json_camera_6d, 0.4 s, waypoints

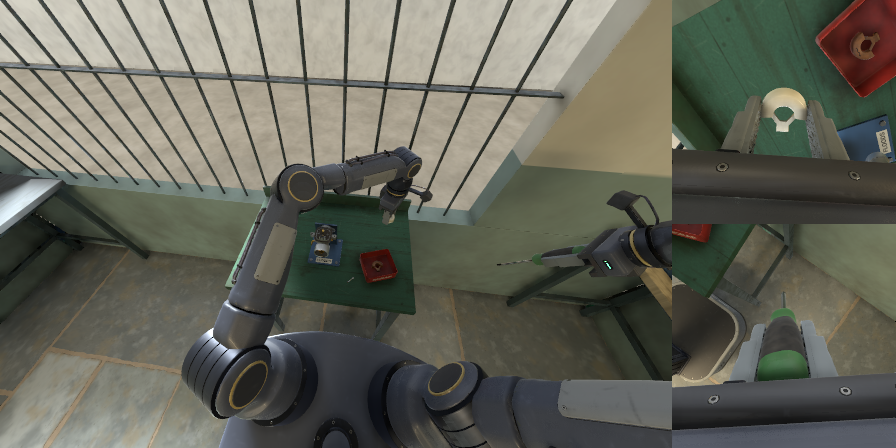R 488 75 500, -22 27 94, 85 -41 32, 29. L 184 -26 774, 1 61 79, -59 64 -49, 39. Base. Head 9 52. Camera 1534, 0 -61 -79
{"right": {"position": [0.488, 0.075, 0.500], "rotation": [-0.469, -0.872, 0.140, 0.855, -0.407, 0.322], "gripper": 0.029}, "left": {"position": [0.184, -0.026, 0.774], "rotation": [0.806, 0.466, -0.365, -0.592, 0.640, -0.490], "gripper": 0.039}, "base": [0.000, 0.000, 0.000], "head": [0.155, 0.907]}

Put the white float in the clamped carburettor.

{"right": {"position": [0.488, 0.075, 0.500], "rotation": [-0.469, -0.872, 0.140, 0.855, -0.408, 0.321], "gripper": 0.019}, "left": {"position": [0.096, -0.037, 0.722], "rotation": [0.986, -0.130, 0.100, 0.164, 0.778, -0.607], "gripper": 0.037}, "base": [0.000, 0.000, 0.000], "head": [0.156, 0.907]}
